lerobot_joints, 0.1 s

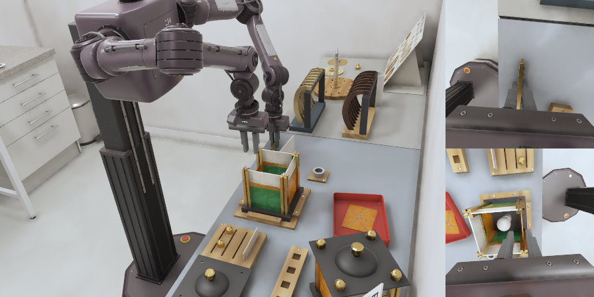R joints 102 15 -115 108 -65 4 92, 392 -18 218, 1 1 -100, -100 1 -1, 22. L joints 71 64 -122 99 -42 -15 30, 345 339 13, 0 -1 -100, 100 -2 0, 8. Torso joints 823. Base. Camera 805 -986 882, -40 75 -53, 91 40 -11
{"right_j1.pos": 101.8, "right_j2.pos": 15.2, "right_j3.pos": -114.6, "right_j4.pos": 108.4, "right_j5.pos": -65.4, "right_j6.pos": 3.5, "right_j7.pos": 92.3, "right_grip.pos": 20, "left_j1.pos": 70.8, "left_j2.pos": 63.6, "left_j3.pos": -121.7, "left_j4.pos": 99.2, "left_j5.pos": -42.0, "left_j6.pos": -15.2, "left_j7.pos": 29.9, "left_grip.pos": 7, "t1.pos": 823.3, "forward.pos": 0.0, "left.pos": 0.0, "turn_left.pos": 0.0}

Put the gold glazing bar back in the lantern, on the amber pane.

{"right_j1.pos": 103.1, "right_j2.pos": 23.5, "right_j3.pos": -116.7, "right_j4.pos": 110.8, "right_j5.pos": -65.2, "right_j6.pos": 3.5, "right_j7.pos": 86.0, "right_grip.pos": 20, "left_j1.pos": 70.8, "left_j2.pos": 63.5, "left_j3.pos": -121.7, "left_j4.pos": 99.2, "left_j5.pos": -42.0, "left_j6.pos": -15.2, "left_j7.pos": 30.0, "left_grip.pos": 0, "t1.pos": 823.3, "forward.pos": 0.0, "left.pos": 0.0, "turn_left.pos": 0.0}
